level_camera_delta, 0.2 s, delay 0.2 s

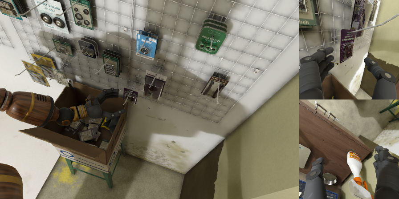R 464 769 -158, 0 100 0, -36 0 93, 126, tips 0 -75 145, 23 74 147, 0 74 147, -23 74 147. L -35 823 505, 92 4 39, 39 2 -92, 79, tips 0 49 145, 23 -47 147, 0 -47 147, -23 -47 147. Camera 1884, 11 83 54, 99 -13 0

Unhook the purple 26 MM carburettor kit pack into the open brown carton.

R500500500 L555502530497494503494t500497500i500503500m500503500r500503500
